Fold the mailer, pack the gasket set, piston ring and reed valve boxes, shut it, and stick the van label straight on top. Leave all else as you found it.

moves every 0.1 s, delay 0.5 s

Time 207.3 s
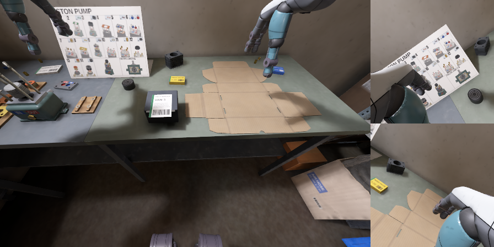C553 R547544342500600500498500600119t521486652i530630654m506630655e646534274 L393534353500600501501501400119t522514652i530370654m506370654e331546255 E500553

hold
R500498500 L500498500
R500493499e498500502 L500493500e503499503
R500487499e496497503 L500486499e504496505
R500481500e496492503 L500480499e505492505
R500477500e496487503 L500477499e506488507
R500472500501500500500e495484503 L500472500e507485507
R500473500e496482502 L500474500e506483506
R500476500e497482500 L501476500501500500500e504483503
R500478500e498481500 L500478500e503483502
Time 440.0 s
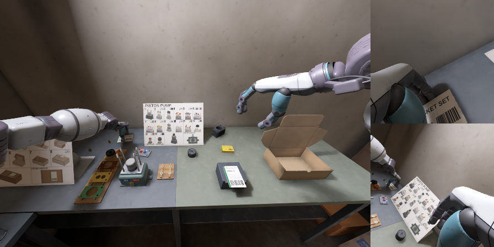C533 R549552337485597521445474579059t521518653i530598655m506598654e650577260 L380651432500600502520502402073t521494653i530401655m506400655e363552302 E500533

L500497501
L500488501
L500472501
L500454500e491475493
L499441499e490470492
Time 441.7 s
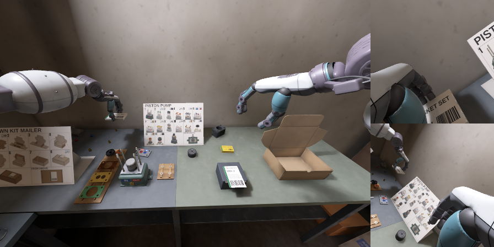C533 R549553337485597521445474579059t521518653i530598655m506598654e650577260 L382593425498600503494503400069t521492653i530402655m506402655e351528288 E500533

L544493463500521501500
L547497462500521501500
L548500461500520501500
L549499461500520500500e496501494
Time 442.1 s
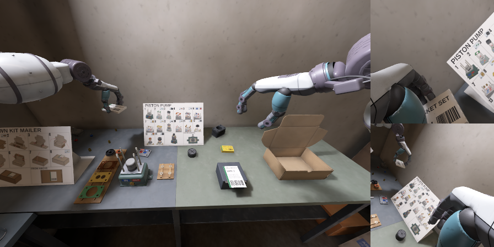C533 R549552337485597521445474579059t521518653i530598655m506598654e650577260 L392578415497600505465504406069t521492653i530402655m506402655e346525281 E500533

L548500461500520500500e497501496
L548499462500521500500e500500500
L548500462500521501500e501502502
L549501463500520501500e503499504
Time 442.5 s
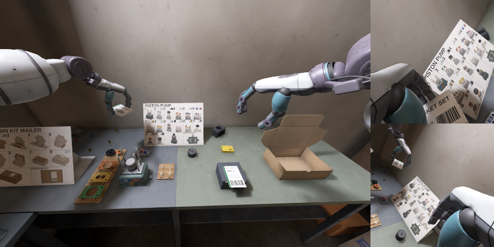C533 R549553337485597521445475579059t521518653i530598655m506598654e650577260 L409576400496600508440504420069t521492653i530402655m506402655e342526276 E500533

L550505463499519501500e505501508
L551508466500519500500e508501512
L552513469500518500500e511503516
L552517472500517500500e514502520
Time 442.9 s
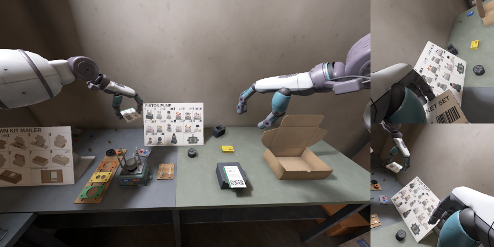C533 R549553337485597521445475579059t521518653i530598655m506598654e650577260 L428575385496599510420503440069t521492653i530402655m506402655e341526275 E500533

L552522475499515501500
L551525479500514501500
L551529481500513500500e522506527
L550531483500512500500
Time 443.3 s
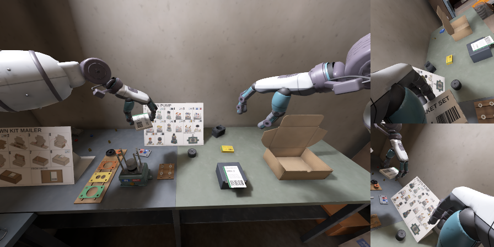C533 R549553338485597521445475579059t521518653i530598655m506598654e650577260 L448577371498599512407502462069t521492653i530402655m506402655e344526279 E500533

L550531484500511500500t499486500i500508499
L549532484501511500500e530511530
L549531485501511500500e531510529
L538524488501509500500e526509523
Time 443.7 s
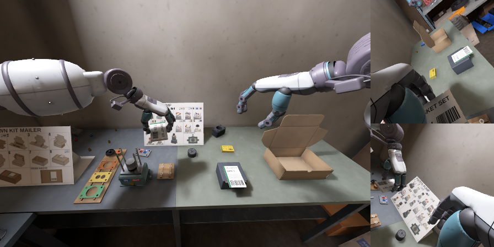C533 R549552337485597521445475579059t521518653i530598655m506598654e650577260 L469587362498599513402501482069t521492653i530402655m506402655e352527288 E500533

L521513493e514506512
hold
hold
hold
